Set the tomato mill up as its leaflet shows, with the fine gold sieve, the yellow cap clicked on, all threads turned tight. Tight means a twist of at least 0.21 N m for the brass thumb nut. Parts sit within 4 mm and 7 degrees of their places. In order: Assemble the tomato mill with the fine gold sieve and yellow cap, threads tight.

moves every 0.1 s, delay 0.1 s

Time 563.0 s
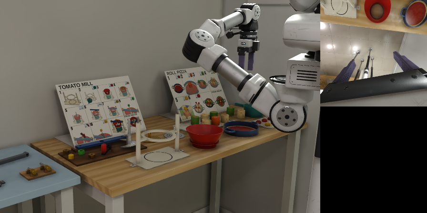C514 R587564656500600500549500587110e530532590

hold
B500499500
B501497500
B502493499
B503489499
B503485498
B504481498
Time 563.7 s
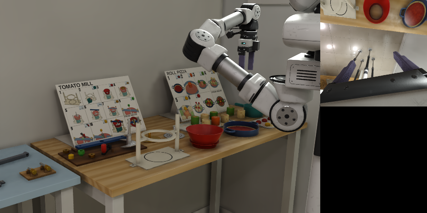C514 R588564659501600500549500587110e531532593

B505478498
B506475498
B506472497
B507468497
B507465497
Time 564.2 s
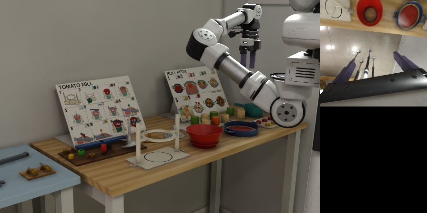C514 R593564672501600500550500587110e536532608

B508463496
B509461496
B510459496
B510456496
B510455495
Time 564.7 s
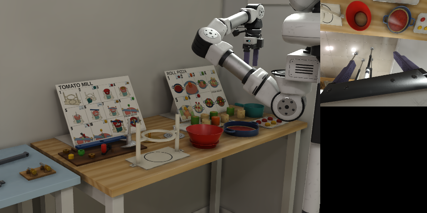C514 R600564689500600500551500586110e541532625

B510453495
B510453495
B510452495
B511451495
B511451495
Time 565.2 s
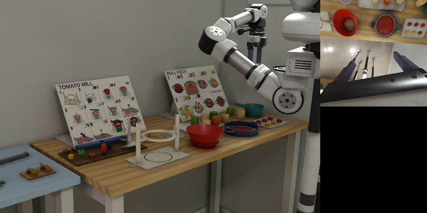C514 R611564716500600500553500585110e552532655

B511451495
B511452495
B511452496
B510453496
B510455495
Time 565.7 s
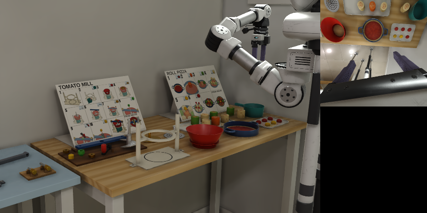C514 R621564740500600500554500584110e562532680

B510457495
B509458496
B509460496
B508462496
B508465496
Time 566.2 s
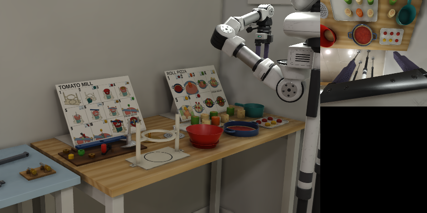C514 R630564759500600500555500583110e569532698

B507468497
B507471497
B506474498
B505478498
B504481498
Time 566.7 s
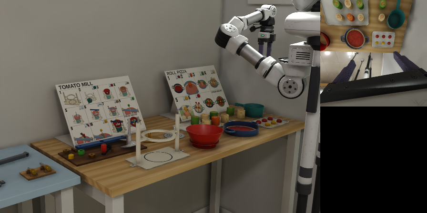C514 R638564775500600500556500583110e575532714

B503485498
B503488499
B502492499
hold
hold
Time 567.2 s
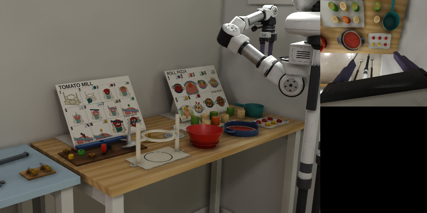C514 R641564783500600500557500582110e579532722

hold
hold
hold
hold
hold
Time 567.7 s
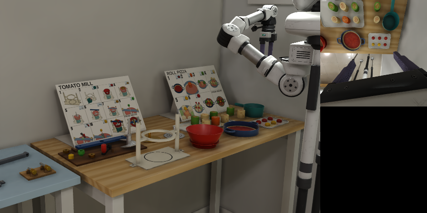C514 R641564782500600500557500582110e579532722

R499502501500498500460
R497510510500487500460e498512510
R495520521500474500460e499514513
R492531532500461500500e503510513
R490537537500453500500e503514516
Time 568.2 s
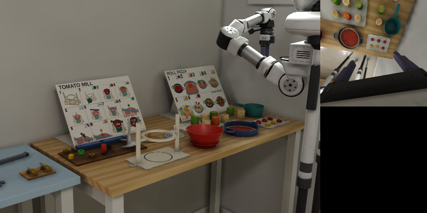C514 R640569788500600499536501593108e578535725

R490539539501449500460e503518519
R490540541501448500464
R489540541501448500500
R489540541501448500500e508520521
R489540540501448500500e508525523
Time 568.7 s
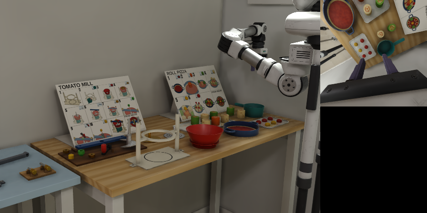C514 R635589808500600499451501587050e582541733

R489541541501448500500e511523523
R489540541501448500500
R490540541501448500500
R490540541501448500500
R489540541501448500500
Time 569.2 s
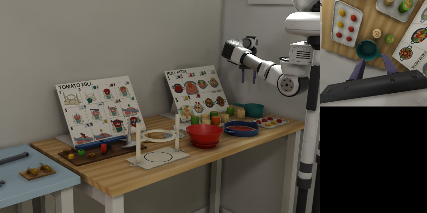C514 R630611830500600499400500506050e591554748

R489540540500448500500
R490538538500450500500
R492532532501459500500
R494523524501470501500
R496512513501483501500
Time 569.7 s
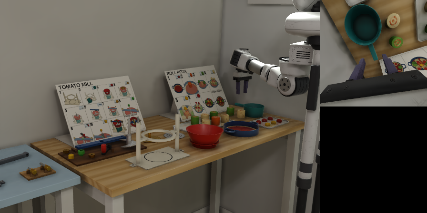C514 R626627846500600500421500439050e602564757

hold
R499500501501499500500
hold
hold
R502511498500502500500
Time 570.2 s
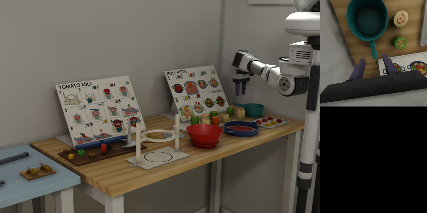C514 R625629848500600500427500431050e605566759

R503522496500503499500
R502529496500503499500
R501529497
R501528499
R501528499
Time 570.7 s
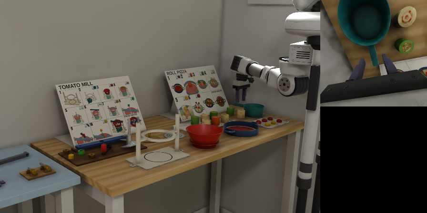C514 R626641846501600500425501434050e603570759

R500525500
R500522500
R500512500
R501505500
R500500500
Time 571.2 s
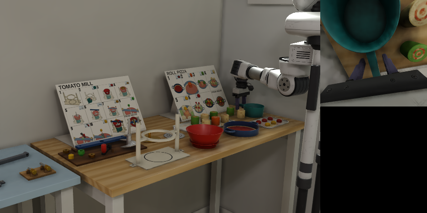C514 R626651846501600500425501434050e603576759

R500500500500500500460
R500500500500500500460
R500500500500500500460
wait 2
R500500500500500500466
hold
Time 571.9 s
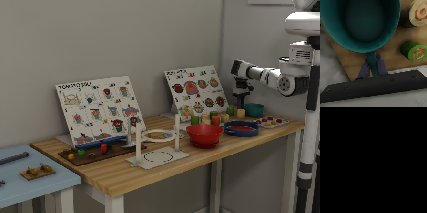C514 R626651846501600500425501434020e603576759

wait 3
R500485500
R500468500
R500451500
R499446497
R493452484500497500500
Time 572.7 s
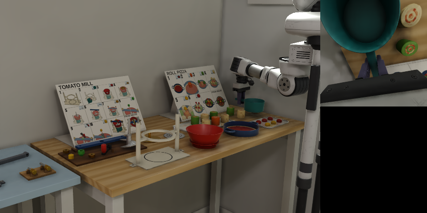C514 R626637846501600501425501434020e602568758

R486464469500495500500
R480480456499492500500
R478491449499491500500
R477498446499490499500
R477499445499490499500
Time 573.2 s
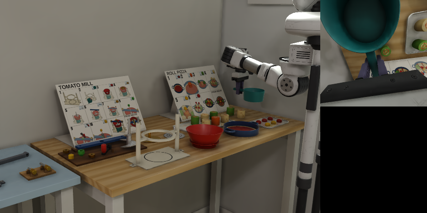C514 R618625828500600501433501426020e582556741

R476499445499490499500
R477499445499490500500
R477499446499490500500
R477499446499490499500e471502449
R476499446499490499500e473506447
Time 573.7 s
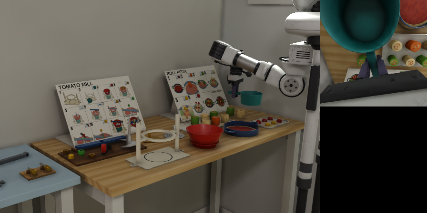C514 R606624801500600501447500415020e566550717

R476499446499490499500
R476499445499490500500
R477499445500490500500e486501442
R476499445500490500500e486512439
R476499446499490499500
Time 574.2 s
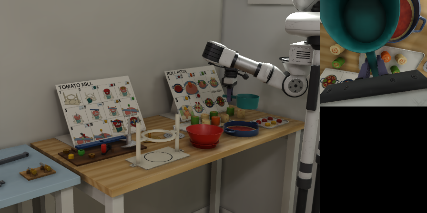C514 R594623777500600501460501408020e559549694

R476499446499490499500
R477499446499490499500
R477498446500490500500
R477499446499490500500
R477499446499490500500
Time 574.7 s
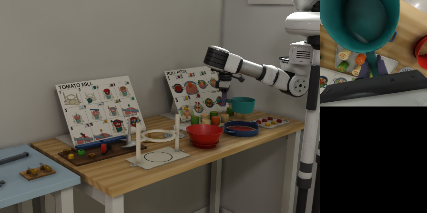C514 R582623750500600501477501403020e558551663

R479499450499491499500e519504444
R486499467500494499500
hold
R499499499
hold
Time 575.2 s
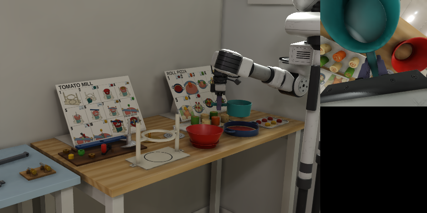C514 R573622731501600501489501401020e565552641

hold
R491499479500496500500
R482499459500492500500
R477498445500490499500
R477498445500490499500
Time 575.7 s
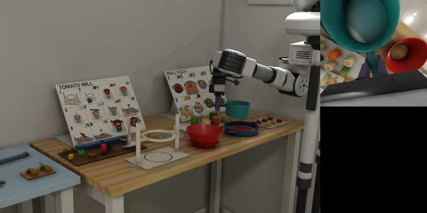C514 R569622721500600501496501400020e572552628

R477499446499490500500
R477499446499490500500
R477498446499490500500
R477498446500490499500
R477498446500490500500
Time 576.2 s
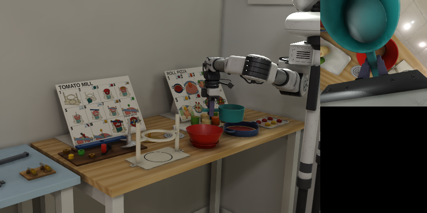C514 R558621697500600501511501401020e587553611

R477499446500490500500e532506478
R477498446499490500500e529506481
R477498446499490500500e525506485
R477498446499490500500
R477498447500490500500
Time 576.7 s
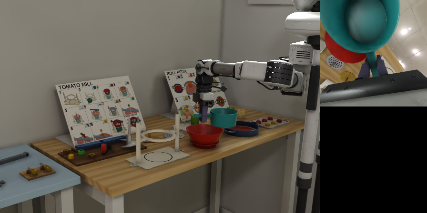C514 R545621670500600501528500404020e603556600

R477498447500490499500
R477498446500490500500
R477498446499491500500
R477498446500490500500
R477498447500490500500
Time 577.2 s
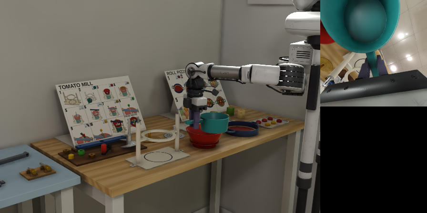C514 R533620643501600501544500410020e611558596

R477499447500490500500
R477499447499490500500
R477498447499490500500
R477498447500490500500
R476498447500491500500
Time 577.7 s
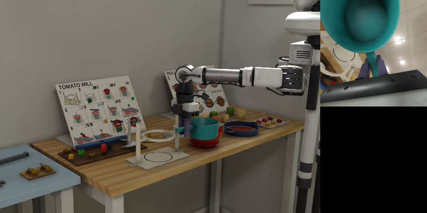C514 R521619617501600500559500419020e609560596

R476498447500491500500
R477498450499491500500
R481499459499492500500
R486499470499494500500
R492499484
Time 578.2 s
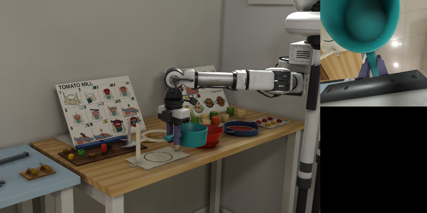C514 R509619591501600501571500429020e600562600

hold
hold
hold
hold
R499497501501493500500
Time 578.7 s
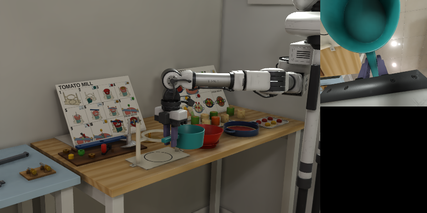C514 R507619587501600500573499431020e597563601

R499497502501486500500
R499501503500478500500
R499508503500474500500
R499512503500471500500
R498513503501471500500
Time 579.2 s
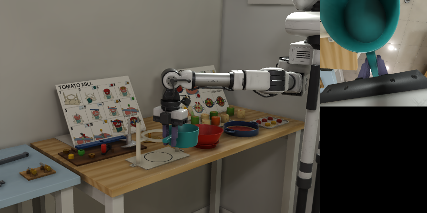C514 R507619588500600500588500453020e597563602

R498513504500471500500
R499514503500471500500
R499521503500474500500
R499529502501478500500e500517498
R499538504501486500500
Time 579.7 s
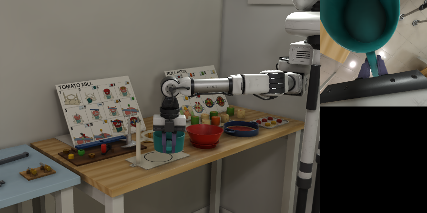C514 R506629590500600500600500505020e596567601

R500540506500493500500
R503534516500493500500
R505525528500489500500
R507513538500486500500
R507504541501485500500
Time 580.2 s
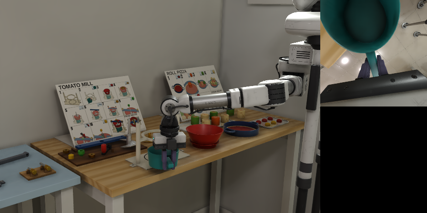C514 R507645598500600500597500524020e598573599

R506499538501485500500
R506499534501487500500
R505500532501489500500
R504500530501489500500
R503499530500489500500
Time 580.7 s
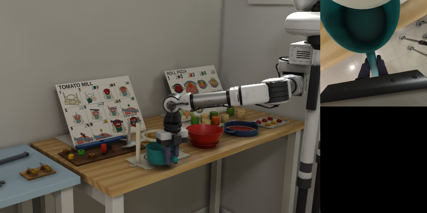C514 R511646616500600500589500546020e599571599

R503499529500490500500
R504499529501490500500
R504500529501490500500
R503500528501490500500
R503500525500491500500
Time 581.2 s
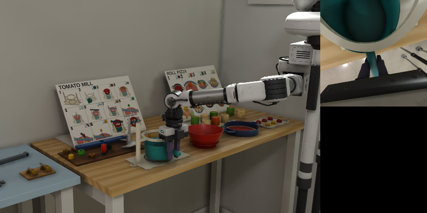C514 R513646630500600500579500561020e597569600

R502499515
hold
R500499500501500500500
hold
hold
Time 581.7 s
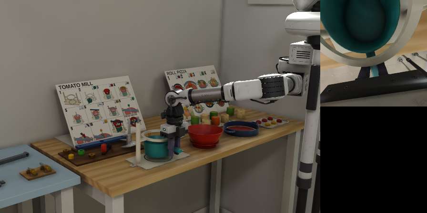C514 R514646636500600501575499566020e596568601

R501504500
R502508500
R502510500
R501507500
R500504500
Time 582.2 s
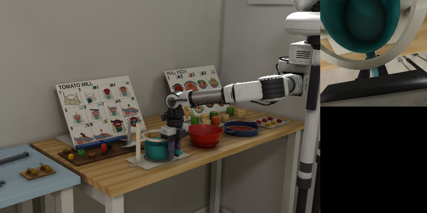C514 R514648635500600500575499566020e596569601

hold
hold
hold
R500500500500500500530
hold
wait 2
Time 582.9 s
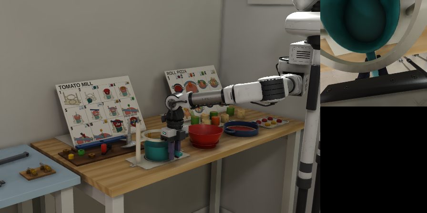C514 R514649635500600500575500566020e596570601

hold
hold
R500493501e502500499
R500479501
R501464500
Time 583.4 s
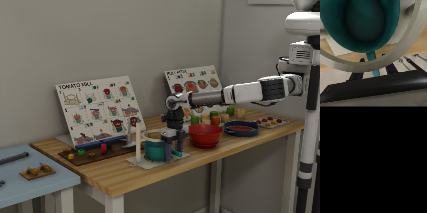C514 R514649636500600501575499566050e596570601

R501452500499501500500
R502450504498509501490
R505454510497523503500
R509465516497536505500
R511475520497545507500
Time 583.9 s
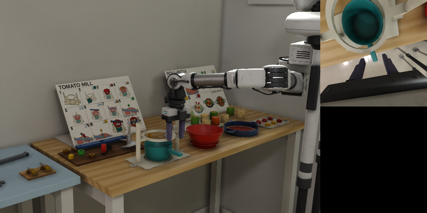C514 R516625638497600498587504550046e601557601

R511483523498549508500
R511485524499551508500e517508490
R511485524501551508500
R512485525503551508500
R513485525504550508500
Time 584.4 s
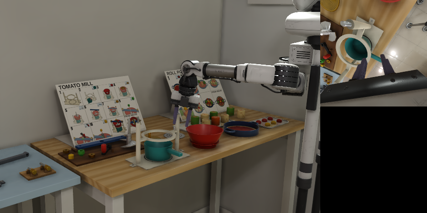C514 R522616650483598506593518468040e609560596

R514485526505550507500
R514489527506551506500
R515496527508551504500
R516510526508551503500
R517525525509551502500
